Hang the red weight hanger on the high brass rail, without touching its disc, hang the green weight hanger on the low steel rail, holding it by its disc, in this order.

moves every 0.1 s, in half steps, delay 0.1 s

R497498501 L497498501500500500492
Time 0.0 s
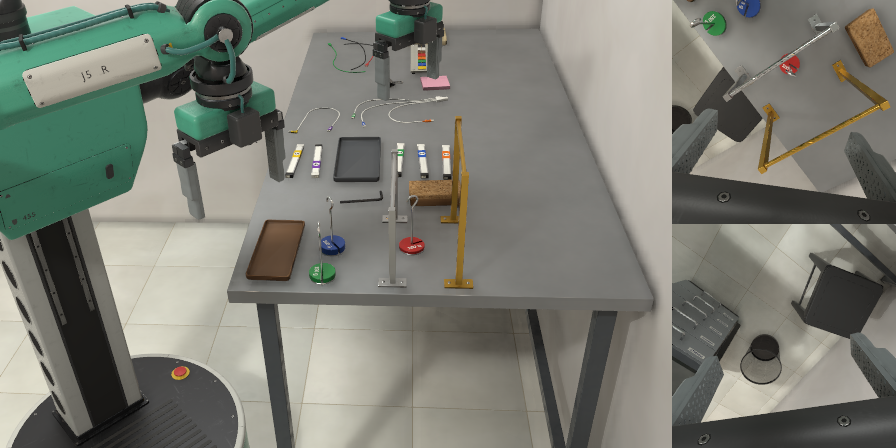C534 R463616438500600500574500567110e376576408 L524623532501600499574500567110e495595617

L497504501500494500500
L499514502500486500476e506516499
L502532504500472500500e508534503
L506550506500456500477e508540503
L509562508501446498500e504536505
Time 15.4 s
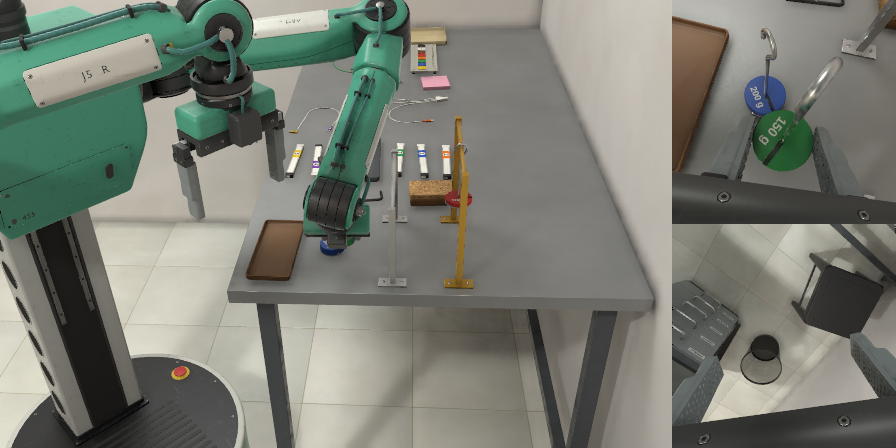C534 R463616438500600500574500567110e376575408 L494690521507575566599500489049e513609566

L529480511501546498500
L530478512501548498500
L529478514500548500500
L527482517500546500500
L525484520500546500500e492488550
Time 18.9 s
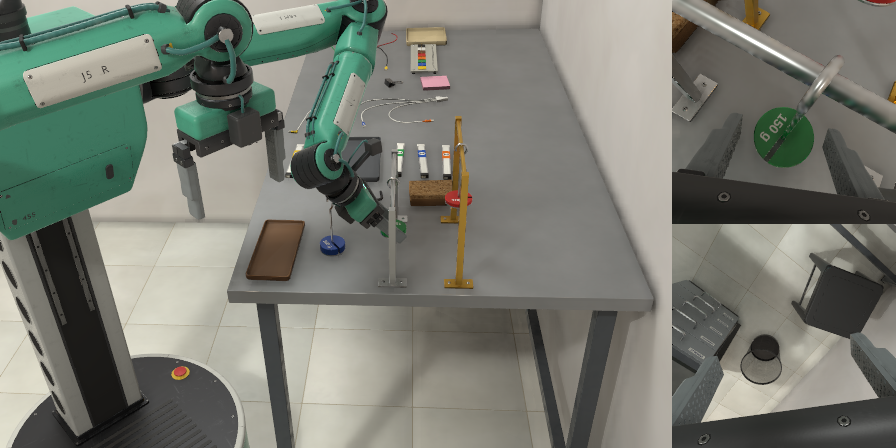C534 R463616438500600500574500567110e376576408 L519695533565574517527499404070e504618607

L452442486
L450424485501498503500
L459412486
L480412494
L501422503
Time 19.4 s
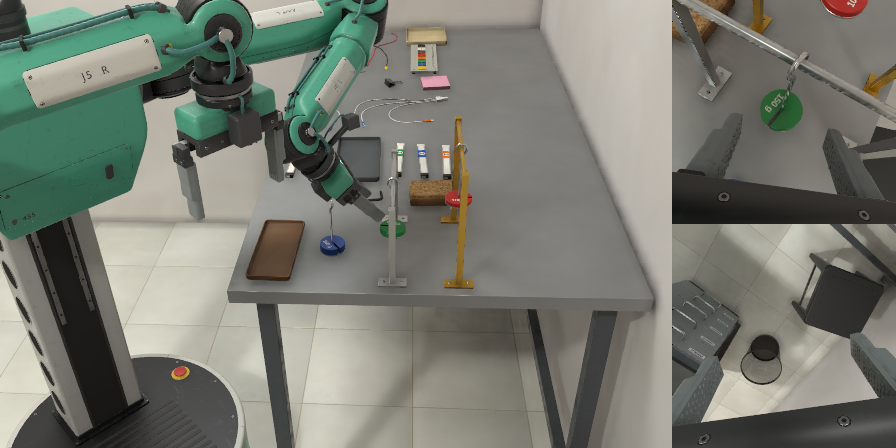C534 R463616438500600500574500567110e376576408 L508679530564575517528499404070e505615604

L514442509501500498500
L517464506500502496500
L511482505
L502494501
hold
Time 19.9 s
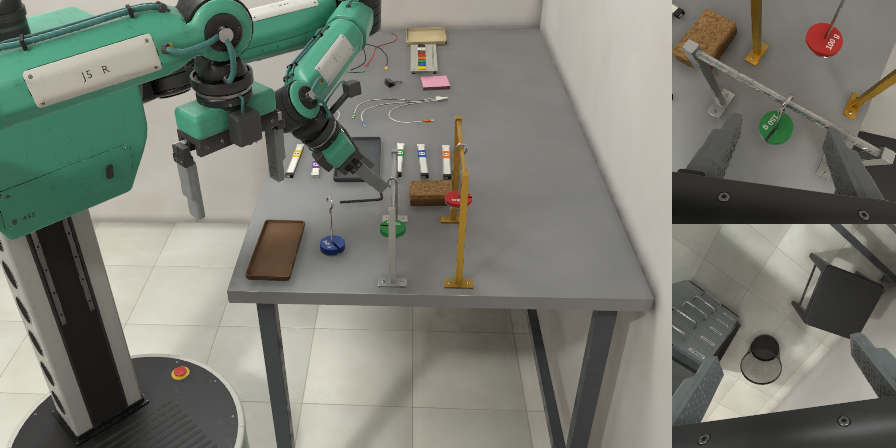C534 R463616438500600500574500567110e376576408 L510666531565574517527499404070e502613609

hold
hold
hold
hold
hold
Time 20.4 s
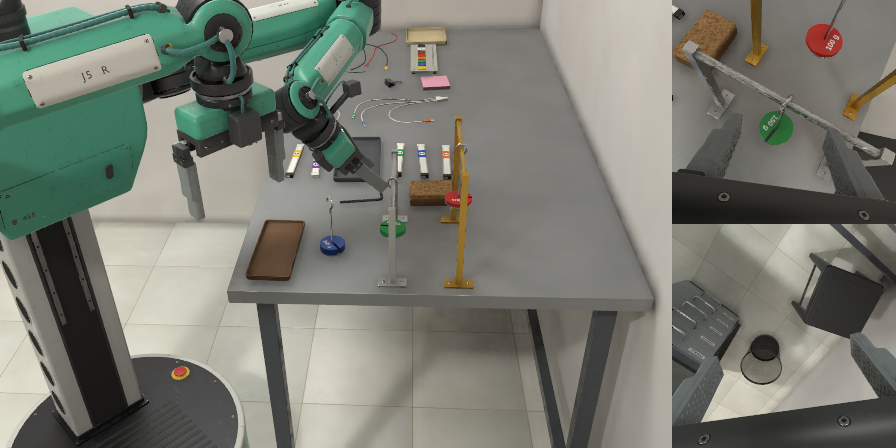C534 R463616438500600500574500567110e376576408 L510666531565574517527499404070e502613609

hold
hold
hold
hold
hold
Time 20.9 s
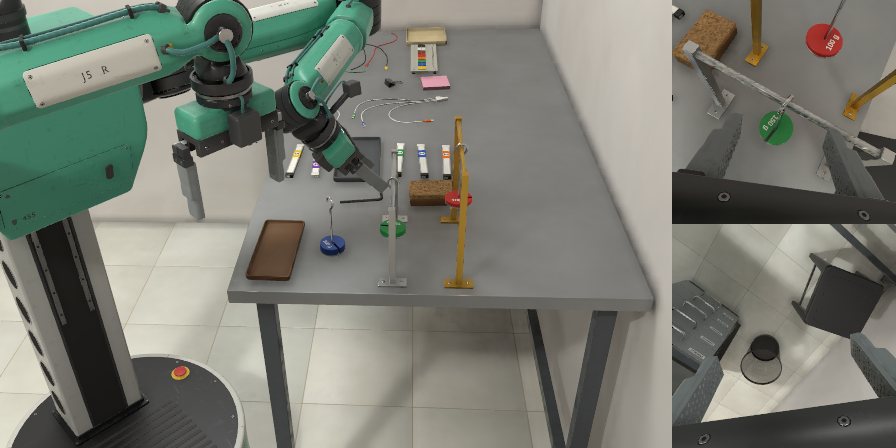C534 R463616438500600500574500567110e376576408 L510666531565574517527499404070e502613609

done
